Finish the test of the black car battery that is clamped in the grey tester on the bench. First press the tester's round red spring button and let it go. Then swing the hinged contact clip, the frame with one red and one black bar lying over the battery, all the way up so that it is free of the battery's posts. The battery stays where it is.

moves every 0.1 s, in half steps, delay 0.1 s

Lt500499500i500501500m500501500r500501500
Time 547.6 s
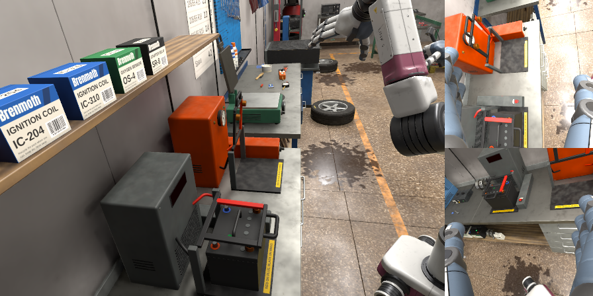C529 R670582523408537483496532595126t500425645i523574647m500574647r477574647e799560556 L580546466493567574590537475126t500576645i523426647m500426647r477426647e596573382

L498506499t500491500i500509500m500509500r500509500
L494516499497498501500t500494502i500502501m500502501r500502501
L485536500496498505500t500489504i500505502m500505502r500505502
L476558500492496507500t500498499i500504499m500504499r500504499
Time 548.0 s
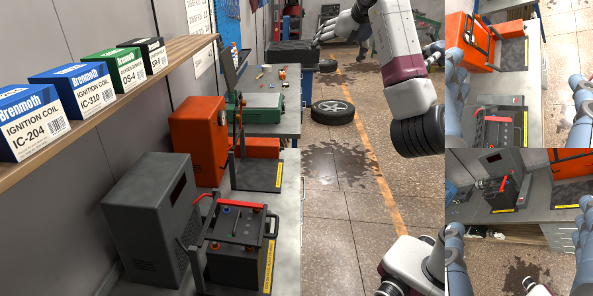C529 R670582523408537483496532595126t500425645i523574647m500574647r477574647e799560556 L578549466491568573589538476121t500569647i523430648m500430648r477430648e596575381

L467580500490494508500i500503499m500503499r500503499
L462594500488492512500i500501499m500501499r500501499
L461602499488492512500t500499498i500502499m500502499r500502499
L458604500488492512500t500498500i500501500m500501500r500501500
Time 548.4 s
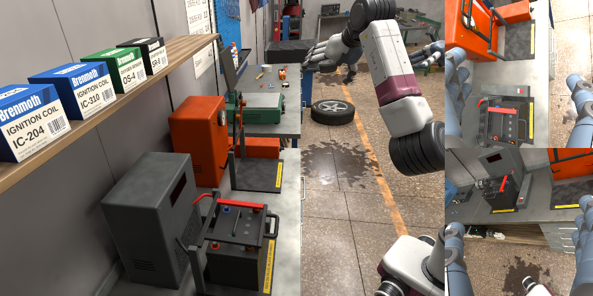C529 R670582523409537483496532595126t500425645i523574647m500574647r477574647e799560556 L570568466482573566587543477114t500567645i523435647m500435647r477435647e595585376

L456604500485492513500t500490502i500506501m500506501r500506501
L458606500485492513500t500499500i500501500m500501500r500501500
L460604501485492513500t500495501i500503500m500503500r500503500
L458604500486492511500t500503499i500498499m500498499r500498499
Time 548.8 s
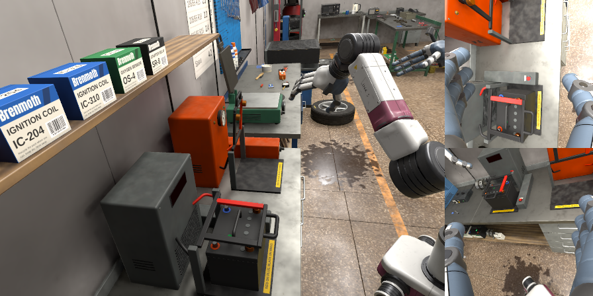C529 R670582523409537483496532595126t500425645i523574647m500574647r477574647e799560556 L561590466472577557585548477106t500562646i523438647m500438647r477438647e596594372

L457604502488492512500t500502499i500499499m500499499r500499499
L457604502488492512500
L457604502487492514500
L457604502485492513500
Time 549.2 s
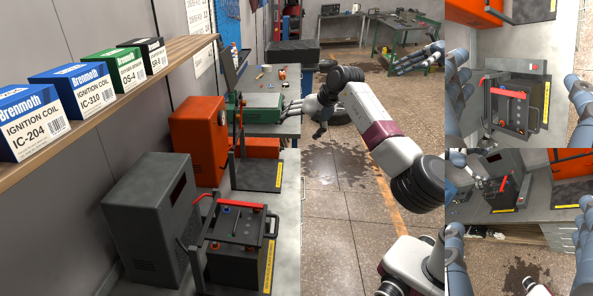C529 R670582523409537483496532595126t500425645i523574647m500574647r477574647e799560556 L552612466462579548581553477109t500564645i523437646m500437646r477437646e596600370

L457604502485492513500
L456604504488492512500
L458604505488492512500
L457604507487492514500
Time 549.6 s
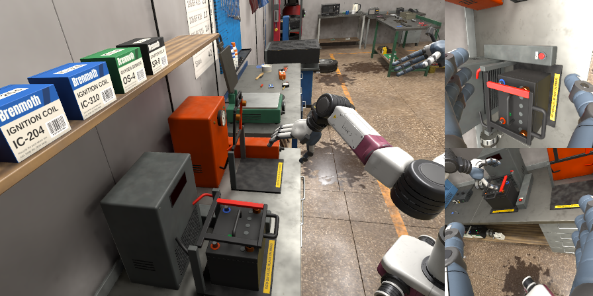C529 R670582523408537483496532595126t500425645i523574647m500574647r477574647e799560556 L543634466453580538578558476109t500564645i523437646m500437646r477437646e596602371

L455604508487492514500
L454602509488492512500
L456594508488494512500e478494538
L462582511489494510500e477498545
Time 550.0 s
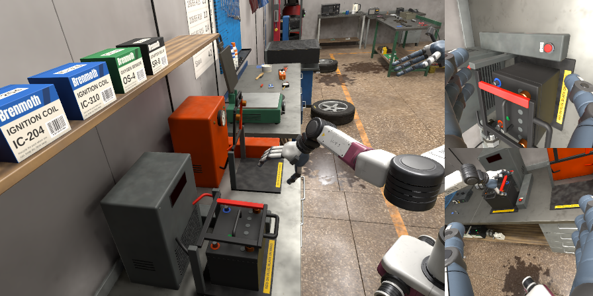C529 R670582523408537483496532595126t500425645i523574647m500574647r477574647e799560556 L533656468444578527574562474109t500564645i523437646m500437646r477437646e592601377

L471562511492494507500e481496542
L481540509495496506500
L489520504
L496508500
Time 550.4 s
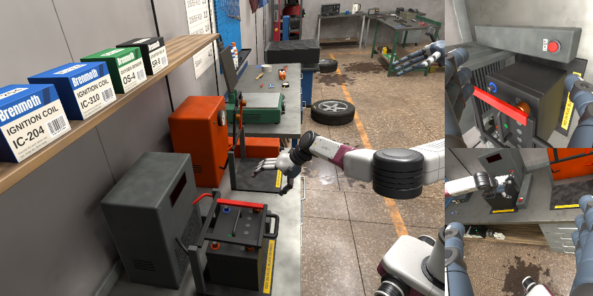C529 R670582523408537483496532595126t500425645i523574647m500574647r477574647e799560556 L528665469440577522572564473109t500564645i523437646m500437646r477437646e589600384

hold
hold
L499500502
L492506503
L480514506
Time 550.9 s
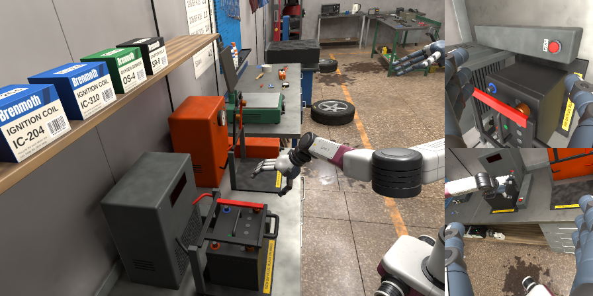C529 R670582523408537483496532595126t500425645i523574647m500574647r477574647e799560556 L528666469440577522572564473109t500564645i523437646m500437646r477437646e588600384

L462528511
L447542515
L436558519
L436570519
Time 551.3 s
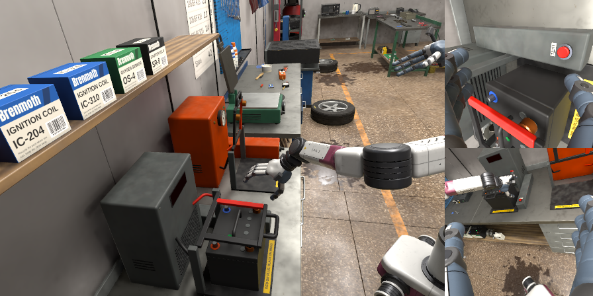C529 R670582523408537483496532595126t500425645i523574647m500574647r477574647e799560556 L517674472440577522572564473109t500564645i523437646m500437646r477437646e585600394

L451572515
L470568508
L488560503
L496550500
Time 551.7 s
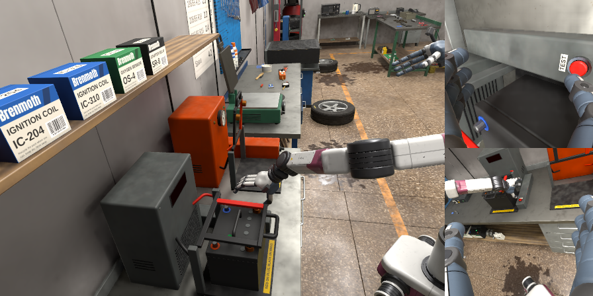C529 R670582523408537483496532595126t500425645i523574647m500574647r477574647e799560556 L510688474440577522572564473109t500564645i523437646m500437646r477437646e583603404

L500538500
L500528500
L498524499
Lt500505500
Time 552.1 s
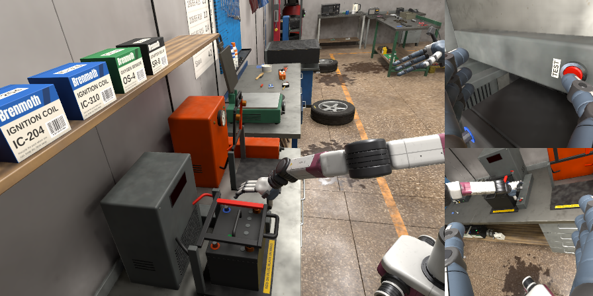C529 R671582522408536483496532595126t500425645i523574647m500574647r477574647e799560556 L511692474441577522572563473104t500559645i523437646m500437646r477437646e582605406

hold
Lt500509499
Lt500510499
L493512501t500497499i500510500m500510500r500510500e502512496
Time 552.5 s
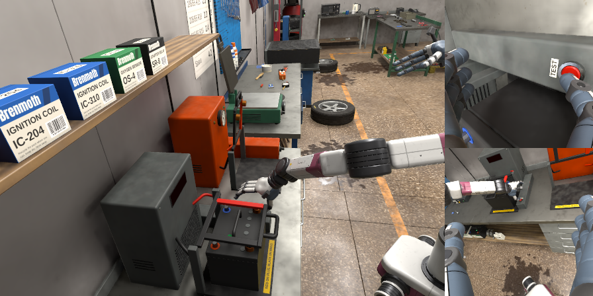C529 R671582522408536483496532595126t500425645i523574647m500574647r477574647e799560556 L511693474441578522573563473104t500559646i523437646m500437646r477437646e582605407

L493502501t500493499i500513500m500513500r500513500e502508490
L494480499t500492499i500513500m500513500r500513500e499498482
L497452497t500495500i500513500m500513500r500513500
L505420489t500496500i500513500m500513500r500513500
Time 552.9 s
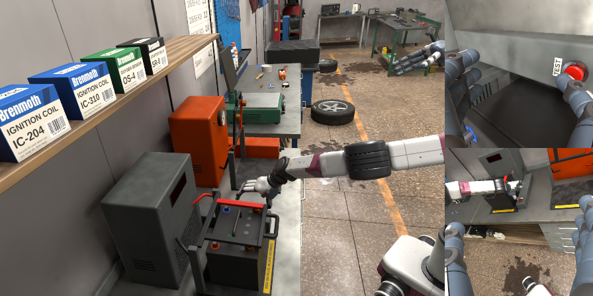C529 R670583523409537483496532594126t500425645i523574647m500574647r477574647e799560556 L510688474440577522572564473082t500552645i523452646m500452646r477452646e583604403

L511402481501498503500t500495500i500513500m500513500r500513500
L516398470501496503500t500493500i500512500m500512500r500512500
L520402461t500491500i500512500m500512500r500512500
L527406451500494500500t500490500i500512500m500512500r500512500
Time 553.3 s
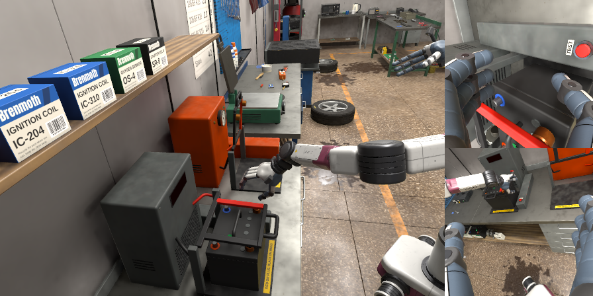C529 R670582523409537483496532594126t500425645i523574647m500574647r477574647e799560556 L513668468439576522572565475062t500546645i523466646m500466646r477466646e586598390

L533412443500494500500t500490500i500510500m500510500r500510500
L537422434500494500500t500488500i500504500m500504500r500504500
L540434424499494502500t500488500i500503500m500503500r500503500
L543444416499494502500t500488500
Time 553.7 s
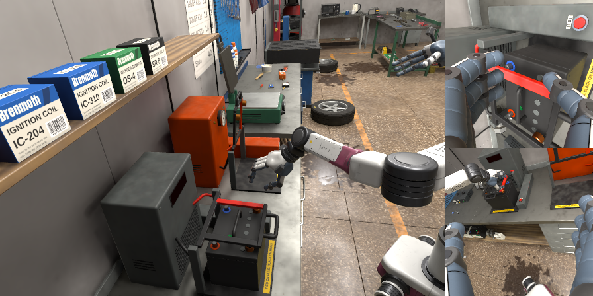C529 R670582523409537483496532594126t500425645i523574647m500574647r477574647e799560556 L521651455437575519572566478042t500534645i523475646m500475646r477475646e594602373

L546456411500494500500t500498499i500502500m500502500r500502500
L546470405500494500500t500492498i500506499m500506499r500506499
L547486403t500498499i500500501m500500501r500500501e567564432
L543508403499496502500t500492499i500502500m500502500r500502500
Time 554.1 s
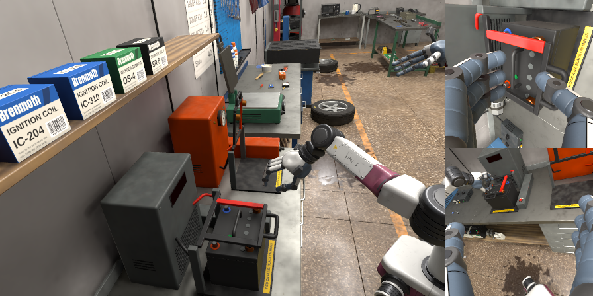C529 R670582523409537483496532594126t500425645i523574647m500574647r477574647e799560556 L531644436436575518572567481030t500527644i523479646m500479646r477479646e607616358

L537532405500494500500t500499501i500497501m500497501r500497501
L525558423500494500500i500498500m500498500r500498500
L506582450t500501501
L491588476498498499500
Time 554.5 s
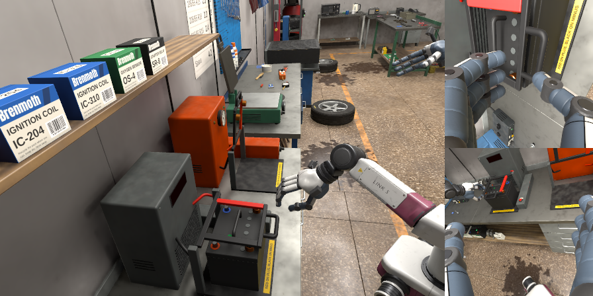C529 R670582522408537483496532595126t500425645i523574647m500574647r477574647e799560556 L536655420435574516572567483032t500526645i523476647m500476647r477476647e621626348

L480580495
L476568504
L475554506
L478540505
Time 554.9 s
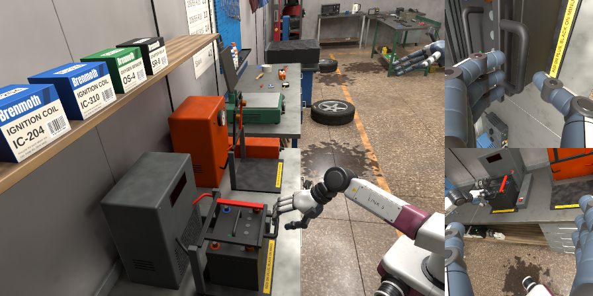C529 R670582523408537483496532595126t500425645i523574647m500574647r477574647e799560556 L531670420435574515573567483032t500526645i523476647m500476647r477476647e619626349

L480528504
L488516503
L495506502
hold
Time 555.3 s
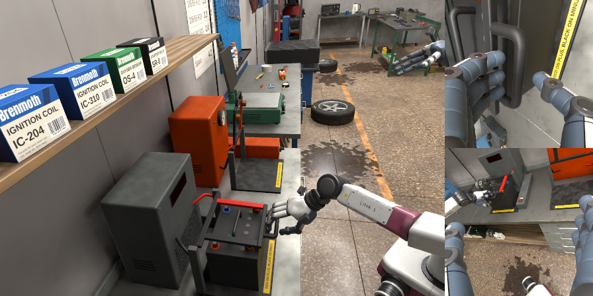C529 R670582523408537483496532595126t500425645i523574647m500574647r477574647e799560556 L528674420435574515573567483032t500526645i523476647m500476647r477476647e617625351

hold
L500500500t500496500i500504500m500504500r500504500
Lt500495500i500505500m500505500r500505500
Lt500495500i500505500m500505500r500505500
Lt500495500i500505500m500505500r500505500
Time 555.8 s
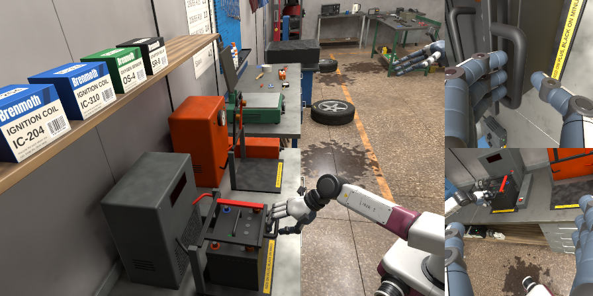C529 R670582523408537483496532595126t500425645i523574647m500574647r477574647e799560556 L528674420435574515572567483024t500522645i523480647m500480647r477480647e617625351

Lt500495500i500505500m500505500r500505500
Lt500495500i500505500m500505500r500505500
Lt500495500i500505500m500505500r500505500
Lt500495500i500505500m500505500r500505500
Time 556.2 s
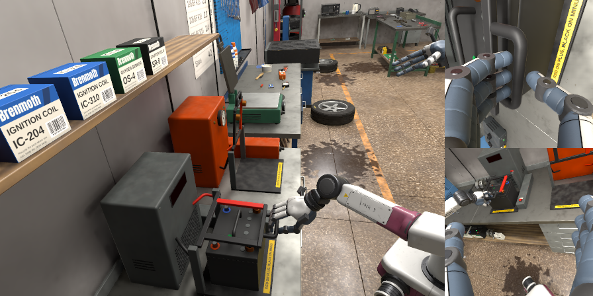C529 R670582523408537483496532595126t500425645i523574647m500574647r477574647e799560556 L528674420435574515572567483013t500517645i523485647m500485647r477485647e617625351

Lt500495500i500505500m500505500r500505500
Lt500499500i500501500m500501500r500501500
Lt500496498i500503499m500503499r500502499
Lt500490495i500506497m500505497r500505497
Lt500488495i500507497m500507497r500507497
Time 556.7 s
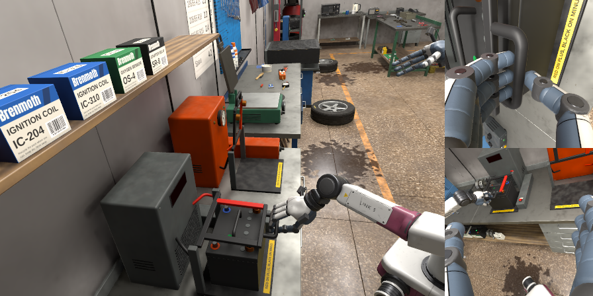C529 R670582523408537483496532595126t500425645i523574647m500574647r477574647e799560556 L528674420435574515572567483008t500513644i523487647m500487647r477488647e617625351

L501500498t500489495i500507497
L502498496t500489495
L502490496t500488495i500508497m500508497r500508497
L502476496499500502500
L501454498500500504500
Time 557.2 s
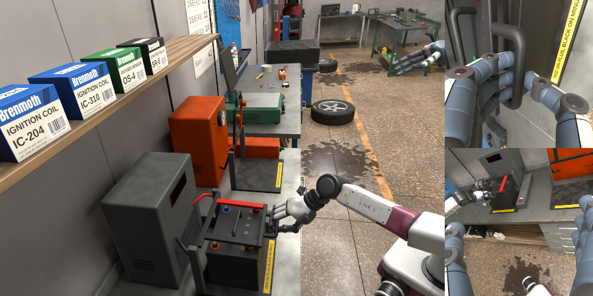C529 R670582523409537483496532594126t500425645i523574647m500574647r477574647e799560556 L528672420435574515572567483006t500512644i523488646m500488646r477489646e617625350

L498432499
L491410500502500505500e497500503
L481398502502500505500e487496509
L471394504501498507500
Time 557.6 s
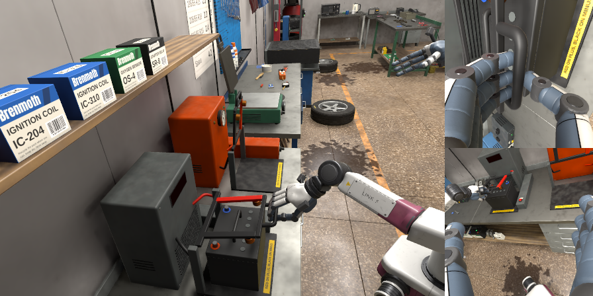C529 R670582523409537483496532594126t500425645i523574647m500574647r477574647e799560556 L526656421433572516570569483005t500511644i523488647m500488646r477489646e616624351

L462396507501498507500
L454400509503500508500
L446404512503500508500
L436408514501500507500t500492496
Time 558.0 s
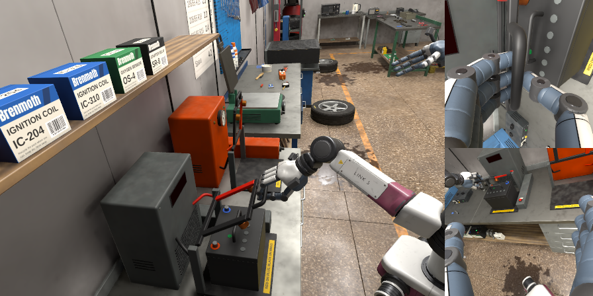C529 R670582523409537483496532594126t500425645i523574647m500574647r477574647e799559556 L516636423430569517567572485003t500510643i523489646m500489646r477490646e608618356

L429412516501500507500
L424420518502500510500t500493497m500505498r500505498
L419428518502498510500i500505498
L414436520502498510500t500494497i500504498
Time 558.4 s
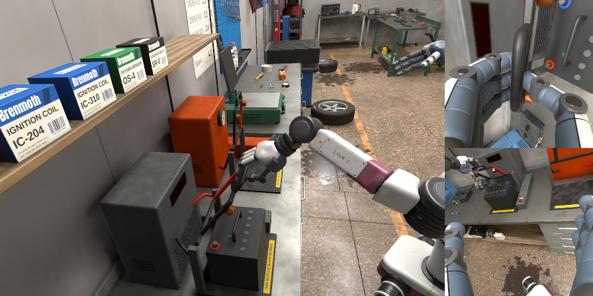C529 R669582523409537483496532595126t500425645i523574647m500574647r477574647e799559556 L500622427427566517565575485000t500509643i523491646m500491646r477491645e599606366

L411444521t500494498m500503499r500502499
L416456519503500508500i500503499m500503499r500503499
L428462517502500510500
L446472512m500502499
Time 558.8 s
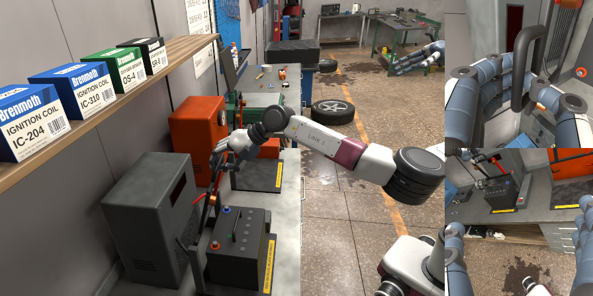C529 R670582523409537483496532595126t500425645i523574647m500574647r477574647e799559556 L482614431425564517562577486000t500510644i523492646m500493646r477492645e592595379

L457478511r500501500
L470484508502500505500t500494498i500501500m500501500
L480486506
L490488502t500495498i500500499
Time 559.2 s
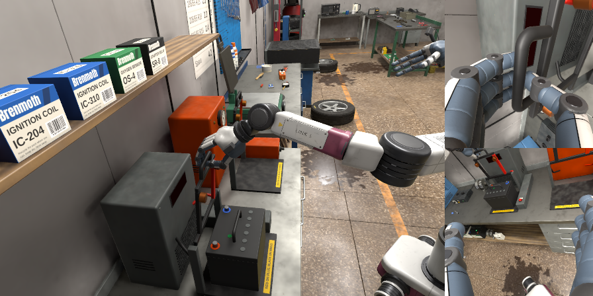C529 R670582523409537483496532595126t500425645i523574647m500574647r477574647e799559556 L475612432424562518560579486002t500512645i523492646m500492646r477492646e589591386

L497490501m500500499r500500499
Lt500494498i500499500m500499500
Lt500492497i500501500r500499500
Lt500490497m500501500r500501500
L497500501t500492497i500499500m500500499r500499500
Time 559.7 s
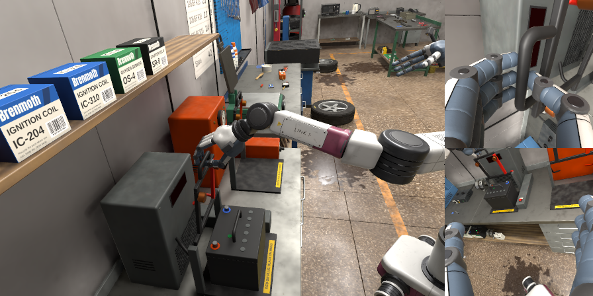C529 R670582523408537483496532595126t500425645i523574647m500574647r477574647e799559556 L475612432423561518560579486006t500515646i523492646m500492646r477492646e589591386

L495500502t500500499i500492501m500492501r500492501
L493500501t500510499i500484501m500484501r500484501
L492500503t500513499i500483501m500483501r500483501
L495500502t500513499i500487500m500487500
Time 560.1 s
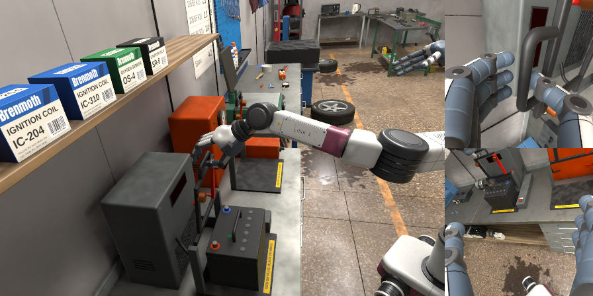C529 R670582523408537483496532595126t500425645i523574647m500574647r477574647e799559556 L473611433423561518560579487024t500522645i523480647m500480647r477480647e588591388

L496500500t500508500i500493500m500493500
L496500500t500503500r500497500
L494500499
L493500501
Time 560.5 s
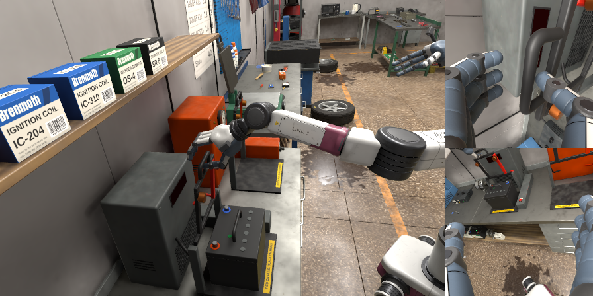C529 R670582523408537483496532595126t500425645i523574647m500574647r477574647e799559556 L472611433423561518560579486038t500529645i523473647m500473646r477473647e588590389

L495498502
L497498503
hold
hold
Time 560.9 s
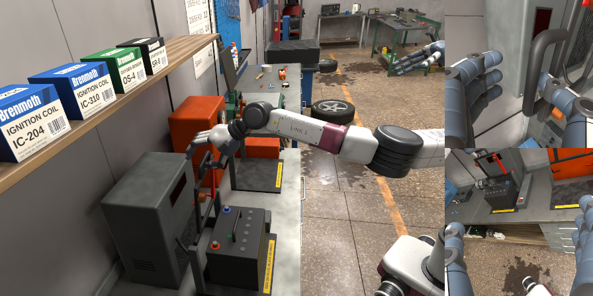C529 R670582523408537483496532595126t500425645i523574647m500574647r477574647e799559556 L472611433423561518560579487038t500529645i523473647m500473647r477473647e588590390

hold
L511500496
L525496494
L538486489
L548476487
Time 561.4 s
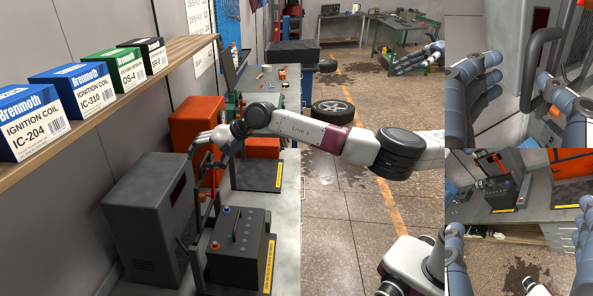C529 R670582523409537483496532595126t500425645i523574647m500574647r477574647e799559556 L475610433423561518560579486038t500529645i523473647m500473647r477473647e589591385

L560462486
L569450484
L575448482
L570454482
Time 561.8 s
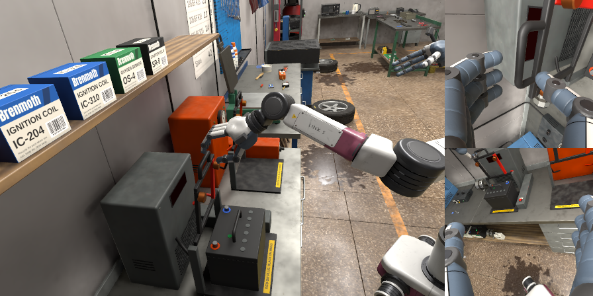C529 R670582523409537483496532594126t500425645i523574647m500574647r477574647e799559556 L488602430423561518559579487038t500529645i523473647m500473647r477473647e594595374

L552468487
L532482493
L515492496
hold
